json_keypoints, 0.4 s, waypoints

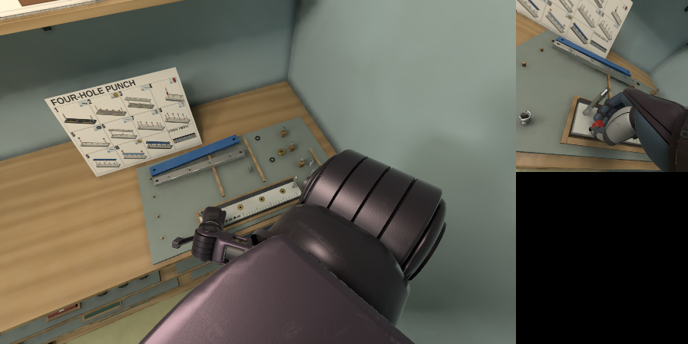R 351 -116 69, 8 7 -99, 66 -75 0, 7, tips 13 29 104, 20 49 105, 5 49 104, -9 36 47, -18 35 43. Base. Head -48 60. Camera 94 -51 785, 33 -37 -87, -75 -67 0
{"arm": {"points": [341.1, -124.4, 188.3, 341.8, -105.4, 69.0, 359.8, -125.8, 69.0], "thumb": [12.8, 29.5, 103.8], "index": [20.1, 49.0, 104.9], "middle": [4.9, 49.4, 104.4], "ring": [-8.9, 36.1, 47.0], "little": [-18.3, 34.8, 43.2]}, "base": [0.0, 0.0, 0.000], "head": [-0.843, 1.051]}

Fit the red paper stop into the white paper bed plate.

{"arm": {"points": [342.0, -124.3, 185.2, 345.0, -108.0, 66.0, 358.2, -123.0, 65.9], "thumb": [12.8, 35.1, 102.3], "index": [19.3, 47.6, 104.5], "middle": [4.9, 45.4, 102.9], "ring": [-8.9, 36.2, 48.0], "little": [-18.0, 34.8, 43.3]}, "head": [-0.841, 1.050]}
